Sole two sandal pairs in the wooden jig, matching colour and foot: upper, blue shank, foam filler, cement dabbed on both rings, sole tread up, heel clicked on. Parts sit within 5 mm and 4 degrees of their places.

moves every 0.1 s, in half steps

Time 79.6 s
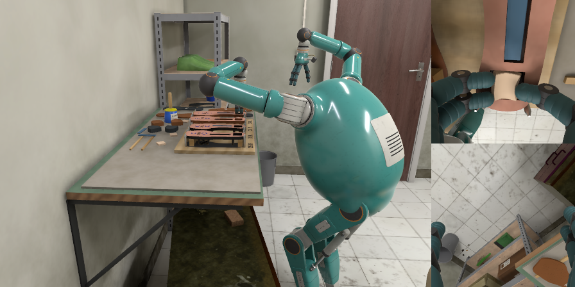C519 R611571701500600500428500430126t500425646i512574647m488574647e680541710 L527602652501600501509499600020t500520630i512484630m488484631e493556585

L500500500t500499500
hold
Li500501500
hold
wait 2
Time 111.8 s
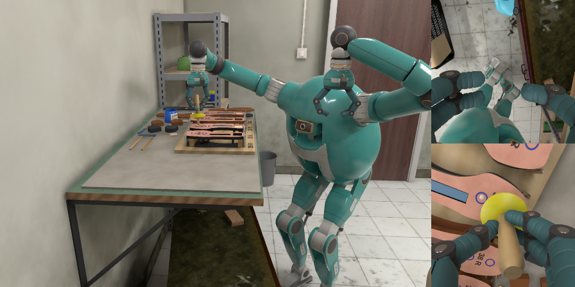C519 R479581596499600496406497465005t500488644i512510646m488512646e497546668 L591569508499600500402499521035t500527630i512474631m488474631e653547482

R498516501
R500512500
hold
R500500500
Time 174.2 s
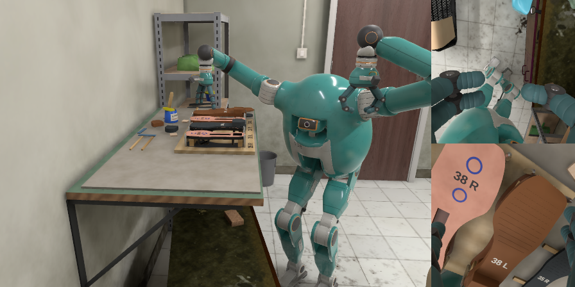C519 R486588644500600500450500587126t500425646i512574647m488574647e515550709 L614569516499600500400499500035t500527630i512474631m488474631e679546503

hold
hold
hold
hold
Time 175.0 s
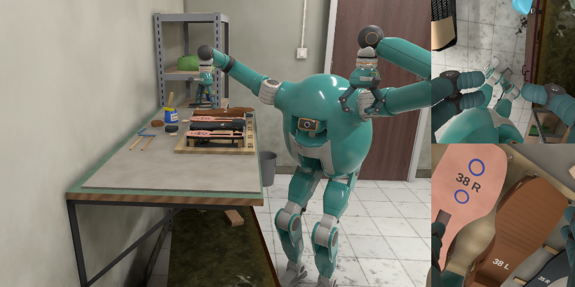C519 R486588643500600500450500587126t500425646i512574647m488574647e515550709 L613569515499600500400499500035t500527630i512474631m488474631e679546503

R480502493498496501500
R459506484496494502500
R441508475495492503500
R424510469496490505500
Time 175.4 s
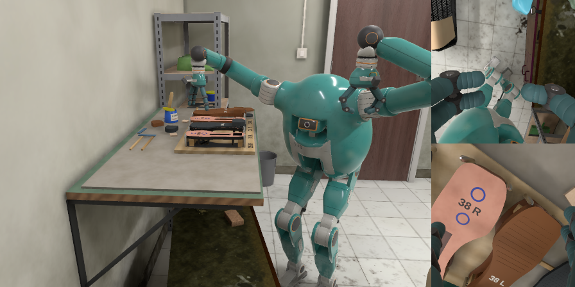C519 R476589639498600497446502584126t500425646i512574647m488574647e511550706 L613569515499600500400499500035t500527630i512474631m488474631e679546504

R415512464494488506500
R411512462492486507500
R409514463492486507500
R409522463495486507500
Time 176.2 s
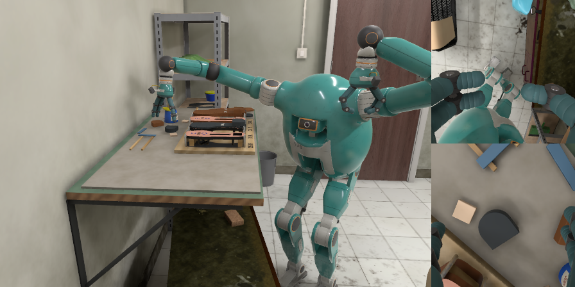C519 R437599622492599487430504571126t500425646i512574647m488574647e493555685 L613569515499600500400499500035t500527630i512474631m488474631e679546504

R415532464495488507500
R425532468495488507500e476514443
R438530474494490506500e483510452
R459524484496494505500e486514466
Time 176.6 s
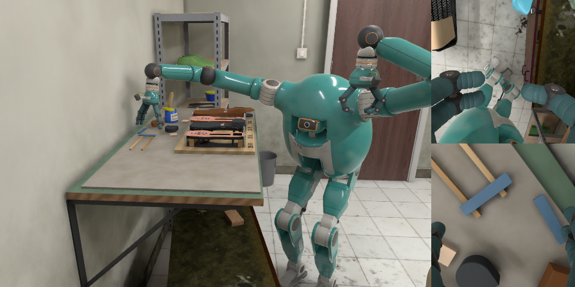C519 R422606616490598482424504565126t500425646i512574647m488574647e487559672 L613569515499600500400499500035t500527630i512474631m488474631e679546504

R479522491e493512483
R494512497
hold
R500500500
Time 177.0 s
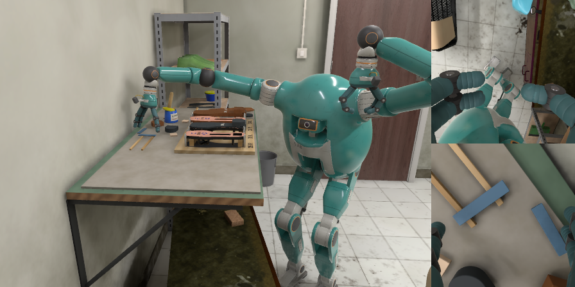C519 R420608615489598482424504565126t500425646i512574647m488574647e486561670 L613569515499600500400499500035t500527630i512474631m488474631e679546504

hold
hold
R502508499
R504516498
R502518499
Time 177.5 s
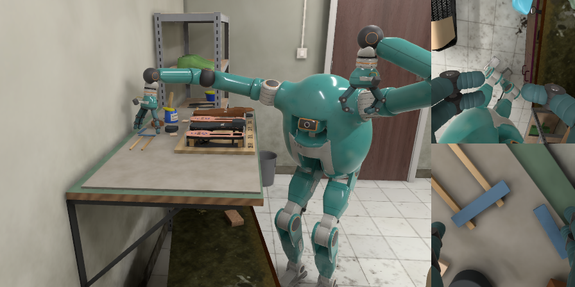C519 R421610615489598482424504565126t500425646i512574647m488574647e486561670 L613569515499600500400499500035t500527630i512474631m488474631e679546504

R500516500
hold
hold
R500500500
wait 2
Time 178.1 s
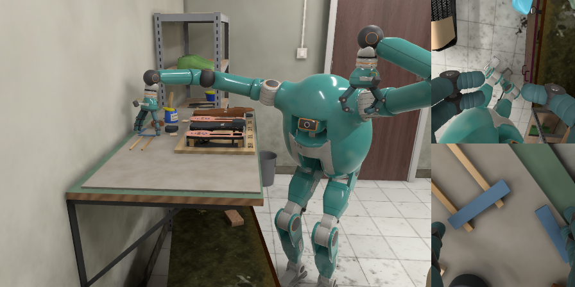C519 R421612615489598482424504565126t500425646i512574647m488574647e486562671 L613569515499600500400499500035t500527630i512474631m488474631e679546504

R500502500
hold
R500502500
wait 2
R508502498
R516502496
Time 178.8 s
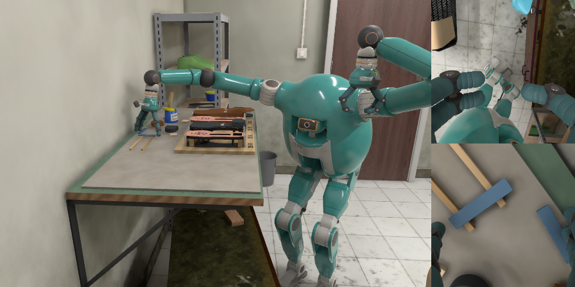C519 R422612614489598482424503565126t500425646i512574647m488576646e487561671 L613569515499600500400499500035t500527630i512474631m488474631e679546504

R523502497
R527500495
R528500494m500497501
R527502495
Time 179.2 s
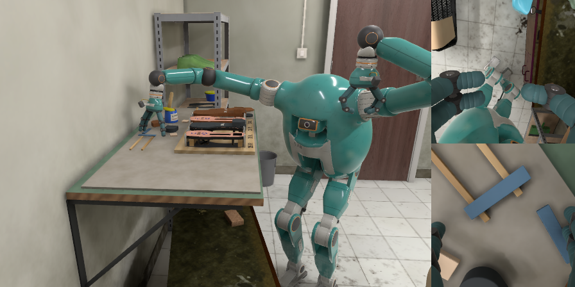C519 R427612613489598482424503565126t500425646i512574647m488575646e488560675 L613569515499600500400499500035t500527630i512474631m488474631e679546504

R523502497m500497501
R519502497
R511500496m500497501
R504498498
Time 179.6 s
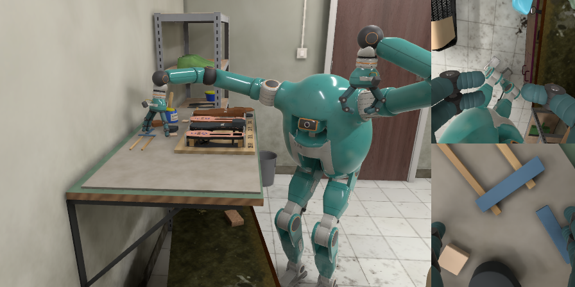C519 R431612613489598482424503565126t500425646i512574647m488575646e489560677 L613569515499600500400499500035t500527630i512474631m488474631e679546504

R500488500m500496501
R500478500
R500482500m500501500
hold
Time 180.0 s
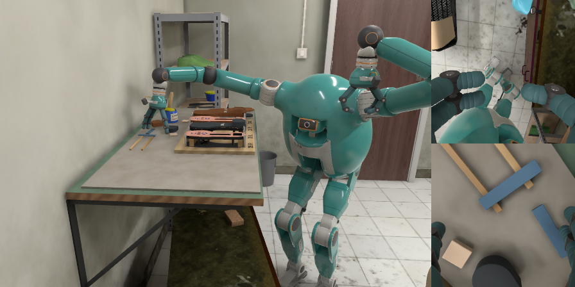C519 R431609613489598482424504565126t500425646i512574647m488573647e489559677 L613569515499600500400499500035t500527630i512474631m488474631e679546504

hold
hold
R500498500t500508500i500492500m500492500
R500494500t500512500i500488500m500488500
R499492503501498502500t500511499i500489499m500489499
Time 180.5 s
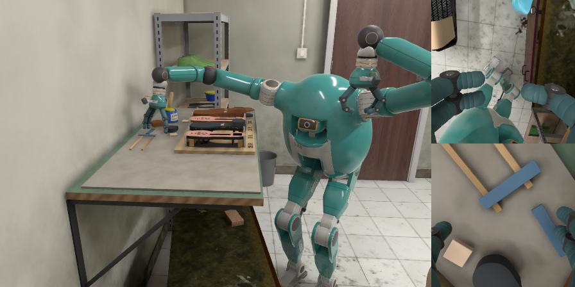C519 R431608613489598482424503565112t500435646i512564647m488564647e489559677 L613569515499600500400499500035t500527630i512474631m488474631e679546504

R497490504503494501500t500508499i500490499m500490499
R495490507504492498500t500506500i500489500m500489500
R495494507504492498500t500506500i500488500m500488500
R493498508504490500500t500506500i500488500m500488500
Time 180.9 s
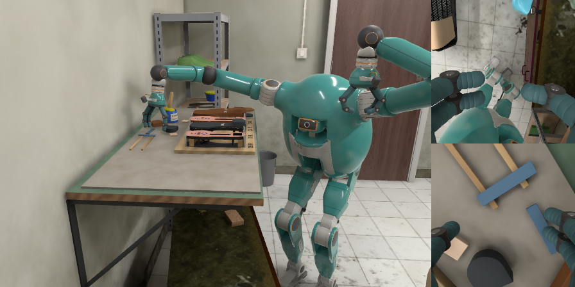C519 R430607614490598484420502560090t500443646i512551647m488551647e489559676 L613569515499600500400499500035t500527630i512474631m488474631e679546504

R492502511507486501500t500507500i500488496m500488496
R492504514506484499500t500507500i500488491m500488490
R488506516508482498500t500508500i500487485m500487485
R487508518508480498500t500509497i500489488m500489488
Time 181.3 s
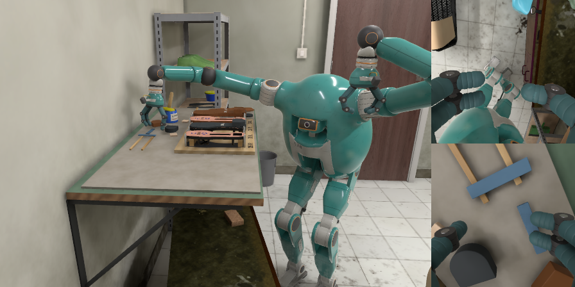C519 R428608617493599488413500549064t500452646i512533635m488533634e488560674 L613569515499600500400499500035t500527630i512474631m488474631e679546504

R487510518508480498500t500510493i500490493m500490494
R487510518510480497500t500509490i500490498m500490498
R486508517510478497500t500512486i500494499
R488508516508478498500t500511490i500494499m500494499
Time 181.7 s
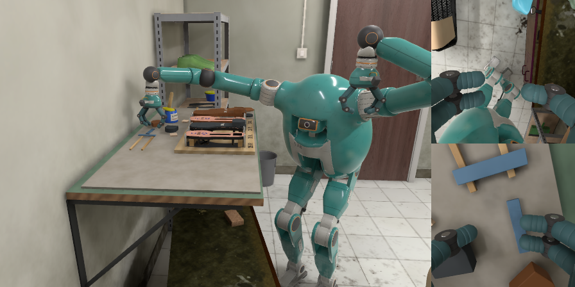C519 R425610621497600493406499535039t500467632i512524631m488523631e486561670 L613569515499600500400499500035t500527630i512474631m488474631e679546504

R489508517506482499500t500509495i500495500m500495500
R490508515506484499500t500506499
R491506512505486497500t500505500m500498500
R493508508505488497500t500505500i500500499
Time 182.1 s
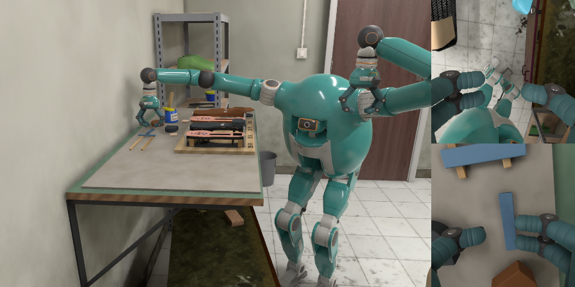C519 R423611625499600497403500523027t500475630i512519631m488519631e486562667 L613569515499600500400499500035t500527630i512474631m488474631e679546504

R495510507504490498500t500505499i500498499m500498499
R495508507504492498500t500503500i500499500m500499500
R497508506503494501500t500502499i500497500m500497499
R497506504t500506497i500494498m500495498
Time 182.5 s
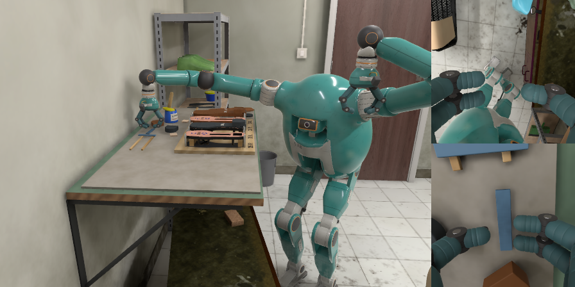C519 R422613626500600500402500518021t500479629i512517630m488517630e485563666 L613569515499600500400499500035t500527630i512474631m488474631e679546504

R499504503500498500500t500502500i500501500m500501500
Rt500500501
hold
hold
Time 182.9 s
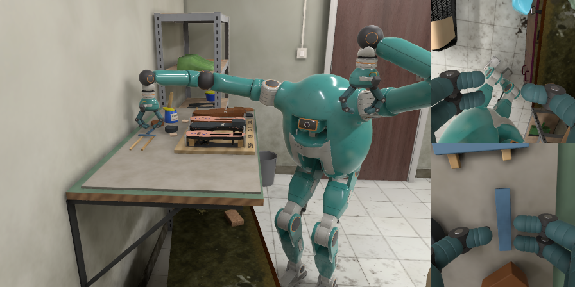C519 R422614626500600499401500517021t500480629i512519630m488518630e485563666 L613569515499600500400499500035t500527630i512474631m488474631e679546504

R499504498502500499500
R499510498
R499516498
R500516500
